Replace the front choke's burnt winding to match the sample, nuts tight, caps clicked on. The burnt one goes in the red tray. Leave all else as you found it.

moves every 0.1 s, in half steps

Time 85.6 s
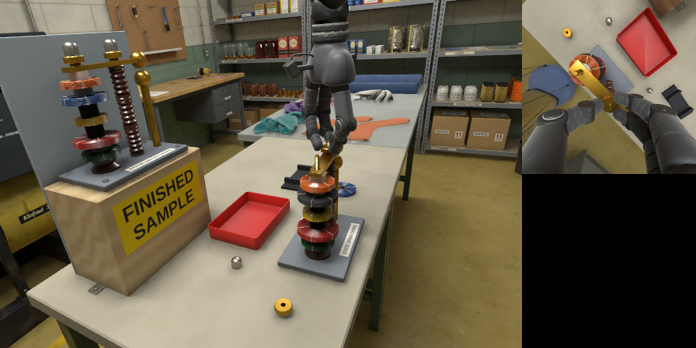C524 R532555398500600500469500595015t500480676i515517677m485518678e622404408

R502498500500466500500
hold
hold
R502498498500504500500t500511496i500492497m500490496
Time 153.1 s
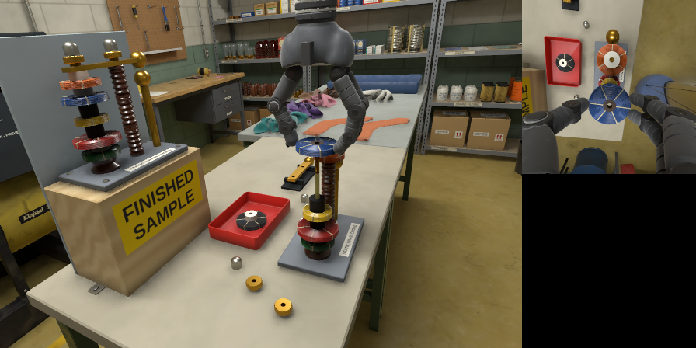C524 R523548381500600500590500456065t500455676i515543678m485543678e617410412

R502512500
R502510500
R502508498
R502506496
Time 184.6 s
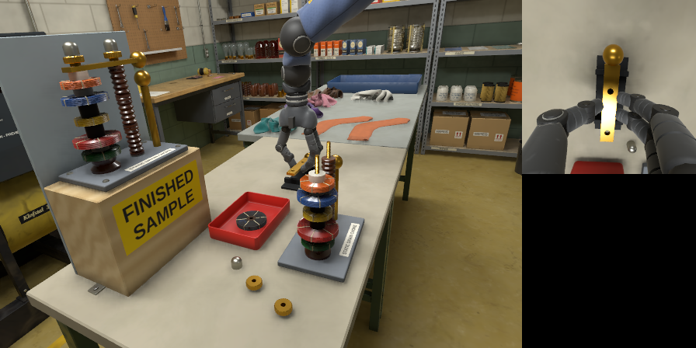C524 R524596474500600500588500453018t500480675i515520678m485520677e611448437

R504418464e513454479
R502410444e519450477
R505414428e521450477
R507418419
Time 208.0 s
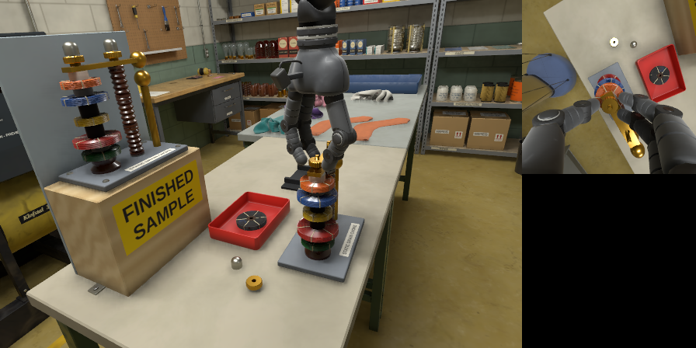C524 R524556381500600500443500582029t500473676i515525678m485525678e613412414

hold
hold
R502496498500502500500t500501500i500498500m500499500
Rt500505500i500495500m500496500
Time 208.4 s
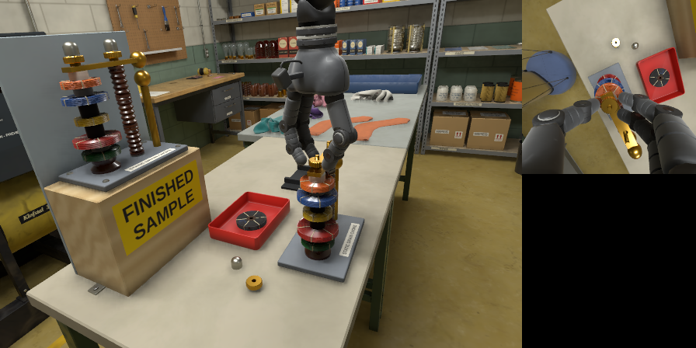C524 R524556381500600500442500582028t500474676i515524678m485525678e613412414

R502498498500504500500
R502498498500508500500t500501500i500495500m500496500
R502498498500516500500t500499500i500495500m500495500
R502498498500526500500i500495500
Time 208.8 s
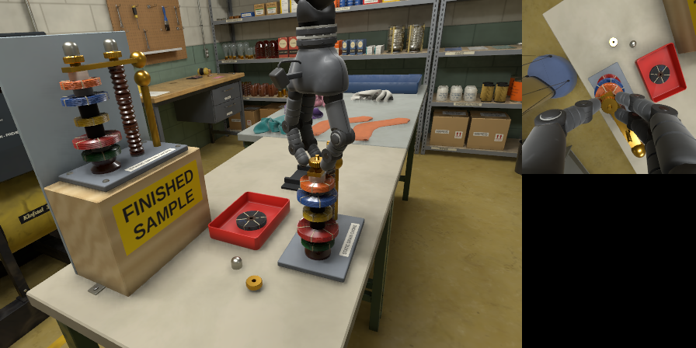C524 R524556381500600500450500587022t500475677i515519678m485520678e613412414

R502498498500548500500t500501500i500499500m500500499
R502496496500568502500t500507498i500497499m500497499e503512510
R502496496500584502500t500512496i500493497m500493497
R502496496500592500500t500515495i500490496m500490497
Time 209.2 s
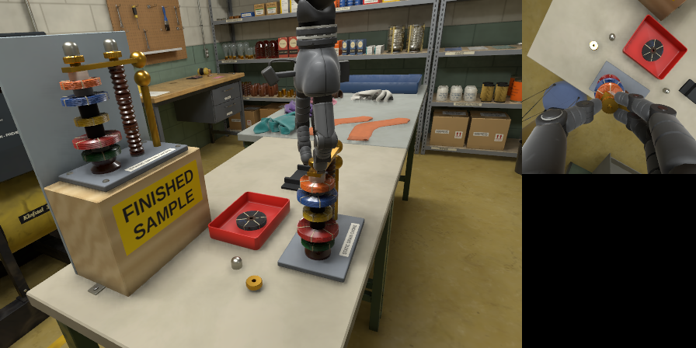C524 R523556381500600500502500600018t500478676i515518678m485519677e613414416

R500498498500594500500t500513495i500490496
R500496498502596500500t500513495i500489496m500490497
R500496498502596500500i500489496
R500496498500594502500
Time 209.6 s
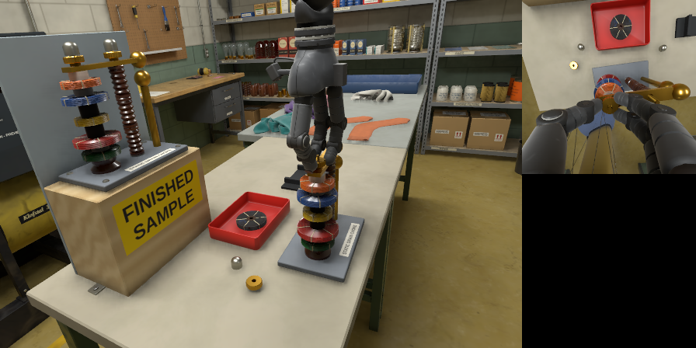C524 R523556381501600500567500574016t500479676i515517678m485518677e613417418

R500496498500594502500
R502496498500596502500
R502496498502596500500
R502496498502594500500
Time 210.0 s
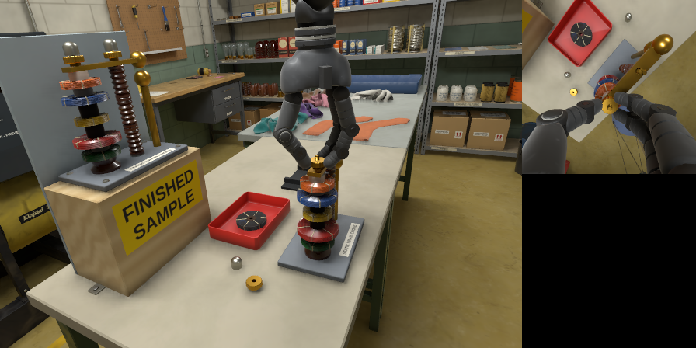C524 R523556382500600500599500511016t500479676i515517678m485518677e613420421

R500496498500596500500
R502496500500596502500
R502496500500594502500
R502496498500594500500
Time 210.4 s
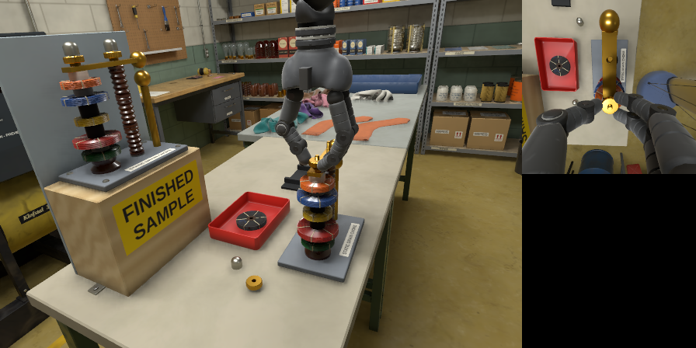C524 R523556382500600500582500443016t500479676i515517678m485518677e614424424

R502496498502596500500
R502496498502596500500
R502496498500596502500
R502496498500594502500
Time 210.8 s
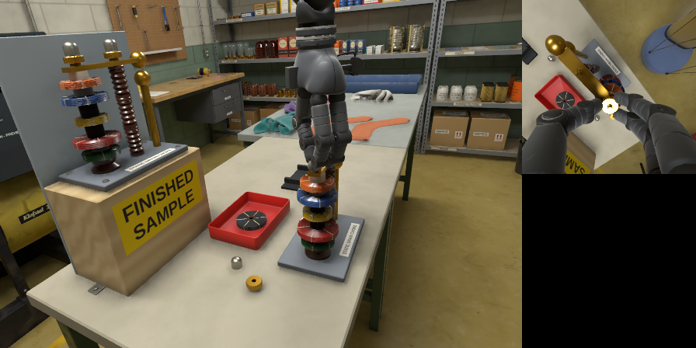C524 R523556382500600500524500403016t500479676i515517678m485518677e615427426

R504496498500596500500
R502496498500594500500
R502496498502596500500
R502496498502596500500
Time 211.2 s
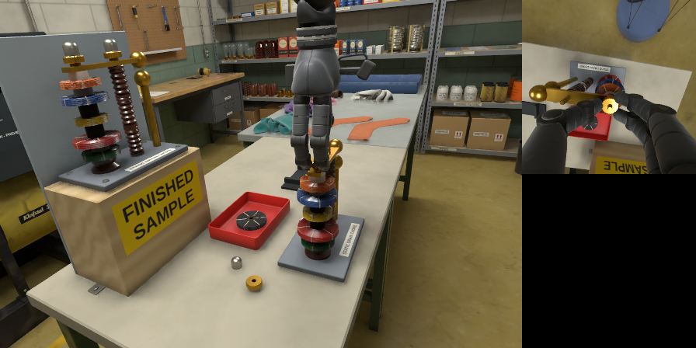C524 R524556382500600500454500411016t500479676i515517678m485518677e615430427

R502496498500596500500
R502496498500596500500
R502496498500596500500
R502496496502596500500
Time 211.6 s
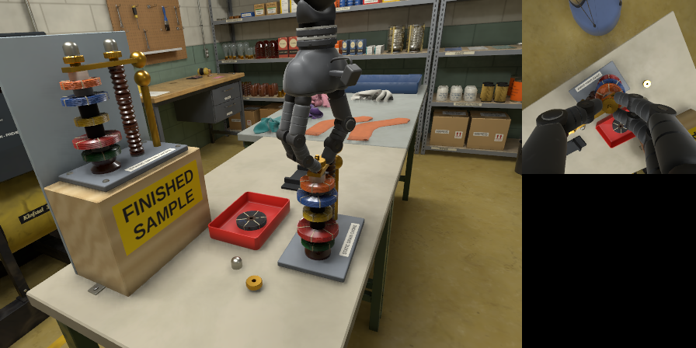C524 R524556382500600500407500464016t500478676i515517678m485518677e615433429

R502496496502596502500
R502496496500594502500
R502496498500592500500
R502496498500580500500
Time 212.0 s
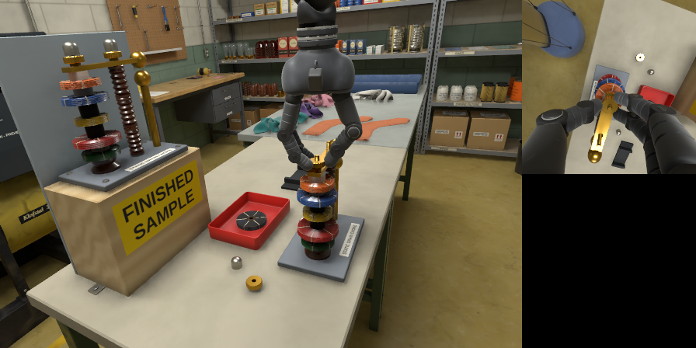C524 R524556381500600500405500532016t500478676i515517678m485518677e615435430

R502496496500562500500
R502496498500534500500
hold
hold
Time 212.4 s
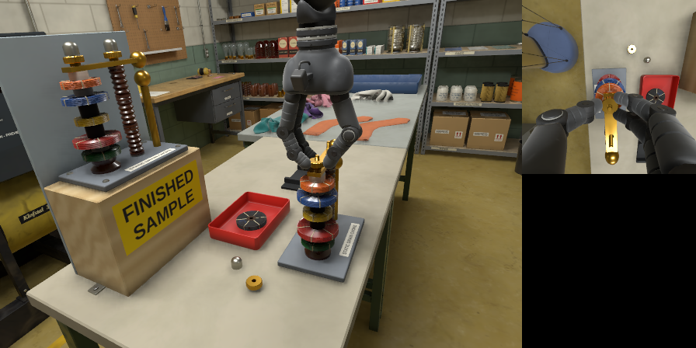C524 R524556381500600500414500552016t500478676i515517678m485518677e615436431

Rt500512496i500490497
R504496498500496500500t500505499i500496499m500496499
R504496498500490500500t500499500i500501500m500501500
R504498498500482500500t500498500i500502500m500502500
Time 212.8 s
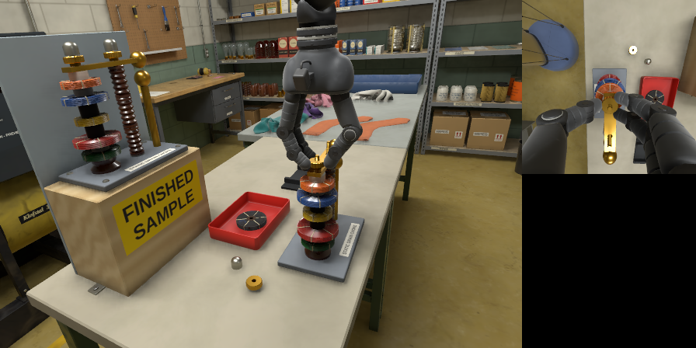C524 R524556381500600500412500547019t500477677i515519678m485519678e615436431

R504498498500460500500t500497500i500503500m500503500
R502496498500438500500t500496500i500503500m500504500
R502496498500420500500
R502496498500410500500t500500499i500501499
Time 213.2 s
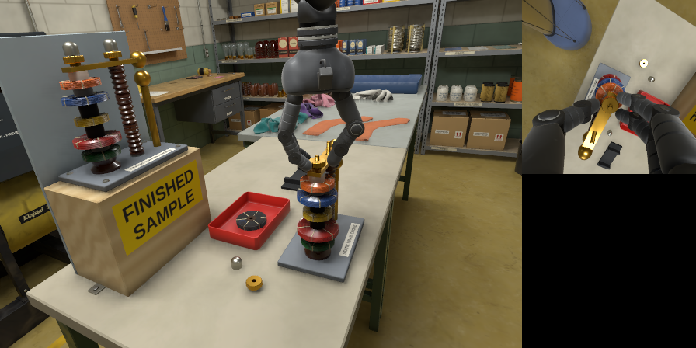C524 R524556382500600500400500499027t500473676i515522678m485522678e615434430

R502498498500408500500
R502498498500408500500t500501500
R502498500500406500500i500503500m500502500
R502496500502406500500t500499500
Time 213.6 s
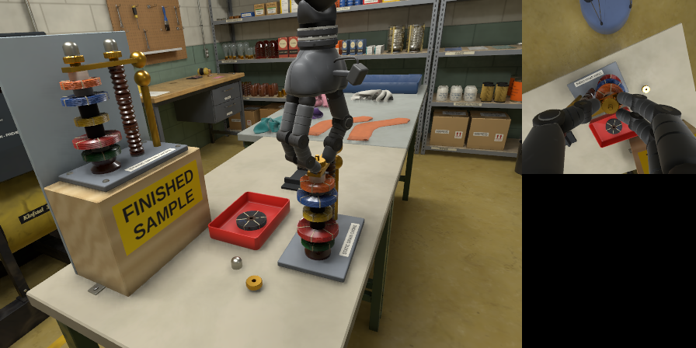C524 R524556382500600500424500434027t500474676i515523678m485524678e615432429

R500496498502406500500t500499500m500502500
R500496496500408500500
R500498498500408498500
R502498500500406498500
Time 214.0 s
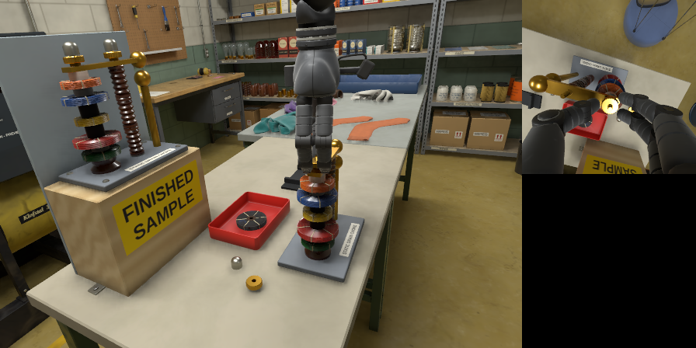C524 R524556382500600500485500401029t500474676i515525678m485525678e615428427

R500496498500406500500
R500496496500408500500i500501500
R502496496500406500500
R502496496500406500500
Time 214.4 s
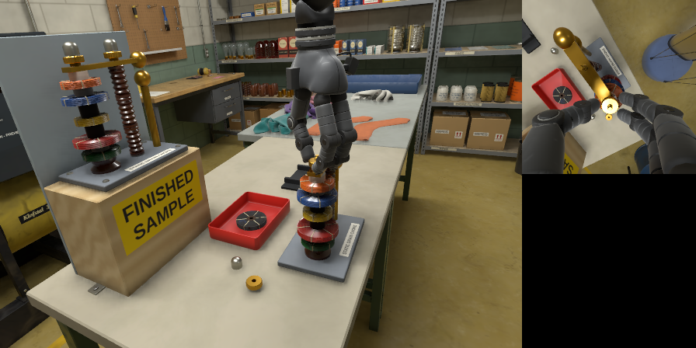C524 R523556382500600500553500415029t500474676i515526678m485525678e614425424

R500496496500406500500
R500496496500406500500
R502498498500406500500
R502498498500406500500
